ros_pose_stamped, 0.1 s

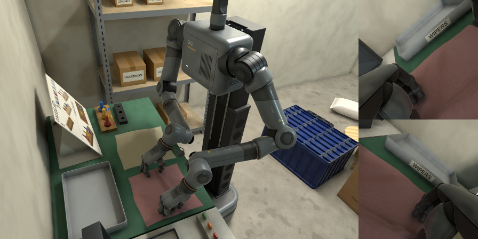R 432 117 16, 1 0 -100, 98 -21 1, 39, tips 17 7 123, 25 64 125, 6 63 124, -13 40 66. L 464 313 16, 1 0 -100, -98 20 -1, 38, tips 17 -6 123, 25 -61 124, 6 -61 124, -13 -40 67. Base. Camera 796 788 915, -47 -63 -62, -82 56 5
right_pose: {position: {x: 0.4317, y: 0.1167, z: 0.0164}, orientation: {x: 0.777, y: 0.630, z: 0.005, w: 0.004}}
right_gripper: {position: 0.0392}
right_thumb: {thumb_x: 0.0165, thumb_y: 0.0075, thumb_z: 0.1231}
right_index: {index_x: 0.0250, index_y: 0.0635, index_z: 0.1246}
right_middle: {middle_x: 0.0056, middle_y: 0.0629, middle_z: 0.1243}
right_ring: {ring_x: -0.0131, ring_y: 0.0403, ring_z: 0.0663}
left_pose: {position: {x: 0.4642, y: 0.3128, z: 0.0159}, orientation: {x: -0.632, y: 0.775, z: -0.002, w: 0.004}}
left_gripper: {position: 0.0382}
left_thumb: {thumb_x: 0.0167, thumb_y: -0.0063, thumb_z: 0.1233}
left_index: {index_x: 0.0248, index_y: -0.0612, index_z: 0.1240}
left_middle: {middle_x: 0.0056, middle_y: -0.0608, middle_z: 0.1240}
left_ring: {ring_x: -0.0131, ring_y: -0.0403, ring_z: 0.0670}
base: {forward: 0.0000, left: 0.0000, turn_left: 0.000}

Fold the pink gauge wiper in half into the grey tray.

right_pose: {position: {x: 0.4358, y: 0.1155, z: 0.0133}, orientation: {x: 0.777, y: 0.629, z: 0.003, w: 0.005}}
right_gripper: {position: 0.0337}
right_thumb: {thumb_x: 0.0167, thumb_y: 0.0092, thumb_z: 0.1231}
right_index: {index_x: 0.0250, index_y: 0.0586, index_z: 0.1246}
right_middle: {middle_x: 0.0056, middle_y: 0.0590, middle_z: 0.1243}
right_ring: {ring_x: -0.0134, ring_y: 0.0407, ring_z: 0.0660}
left_pose: {position: {x: 0.4681, y: 0.3141, z: 0.0118}, orientation: {x: -0.633, y: 0.774, z: 0.001, w: 0.003}}
left_gripper: {position: 0.0331}
left_thumb: {thumb_x: 0.0164, thumb_y: -0.0092, thumb_z: 0.1235}
left_index: {index_x: 0.0249, index_y: -0.0595, index_z: 0.1241}
left_middle: {middle_x: 0.0056, middle_y: -0.0567, middle_z: 0.1245}
left_ring: {ring_x: -0.0129, ring_y: -0.0403, ring_z: 0.0667}
